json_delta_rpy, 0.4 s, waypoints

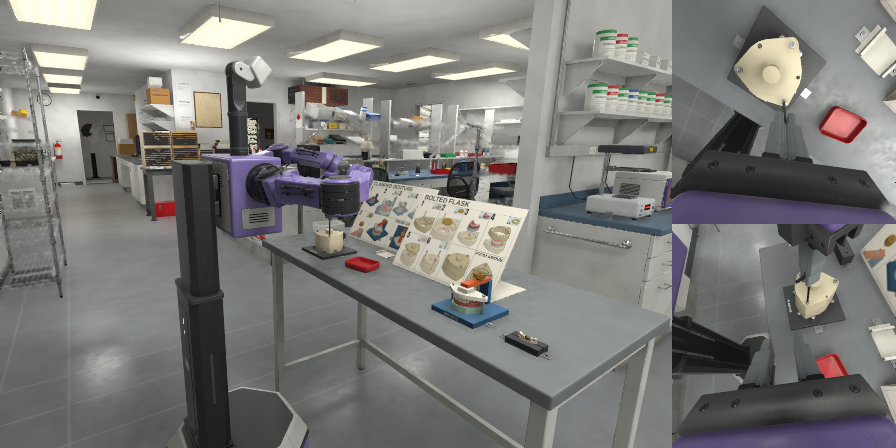R 340 -148 197, 0 70 -71, 100 -1 0, 30. L 406 -9 169, 0 1 -100, 45 -89 -1, 4. Base. Camera -401 -1299 471, 53 82 -22, 84 -54 1

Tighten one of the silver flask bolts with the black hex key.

{"right": {"position": {"x": 0.1, "y": 0.0, "z": 0.0}, "rotation": {"roll": 0.1, "pitch": 0.0, "yaw": 0.0}}, "left": {"position": {"x": -0.2, "y": 0.9, "z": -1.2}, "rotation": {"roll": -0.4, "pitch": -0.1, "yaw": -49.7}, "grip": 0.00}}
